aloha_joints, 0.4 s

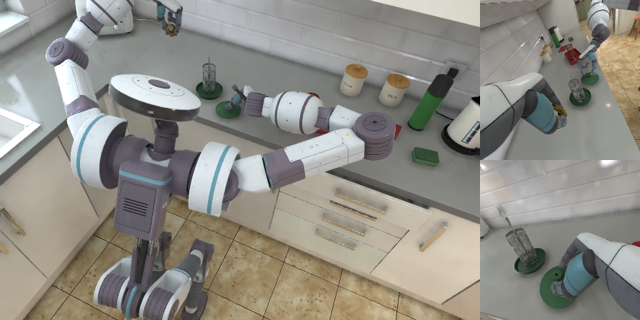R joints -19 119 52 141 -138 43 -48, 622 -83 968, 15 66 -73, 98 -22 0, 21, tips 22 29 153, 22 88 155, 9 54 93. L joints 131 47 -64 79 117 -95 -33, 766 243 1164, -11 -3 -99, -22 98 0, 2, tips 22 -43 153, 24 -75 155, 9 -56 78. Torso joints 299. Camera -503 -380 1958, 63 13 -76, 27 -96 6
[2.292, 0.816, -1.115, 1.371, 2.049, -1.663, -0.583, 0.02, 0.022, -0.043, 0.153, 0.024, -0.075, 0.155, 0.009, -0.056, 0.078, -0.331, 2.074, 0.907, 2.458, -2.416, 0.757, -0.841, 0.18, 0.022, 0.029, 0.153, 0.022, 0.088, 0.155, 0.009, 0.054, 0.093, 0.299]

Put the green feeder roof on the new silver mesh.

[2.292, 0.816, -1.115, 1.370, 2.049, -1.663, -0.584, 0.00, 0.025, -0.059, 0.148, 0.027, -0.057, 0.149, 0.009, -0.056, 0.078, -0.368, 2.100, 0.919, 2.455, -2.465, 0.770, -0.795, 0.11, 0.021, 0.036, 0.153, 0.023, 0.082, 0.155, 0.009, 0.054, 0.093, 0.299]
